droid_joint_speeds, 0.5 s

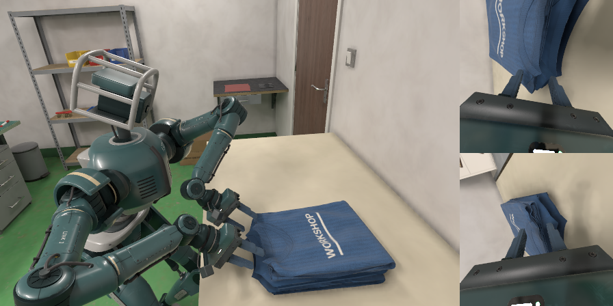R joints 101 57 -110 131 -149 51 -13, 493 -133 878, 76 33 -56, -51 -22 -83, 42. L joints 118 -2 -115 113 -108 91 -133, 431 8 875, 70 30 -65, -60 -25 -76, 52. Torso joints 255. Base. Camera 654 -660 1467, -33 83 -44, 94 35 -6

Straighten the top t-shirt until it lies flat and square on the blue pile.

[0.00, -0.08, -0.02, -0.08, -0.01, -0.02, 0.03, 0.62, -0.08, 0.20, 0.07, -0.14, 0.16, -0.19, -0.32, 0.49, 0.005, 0.000, 0.000, 0.000]
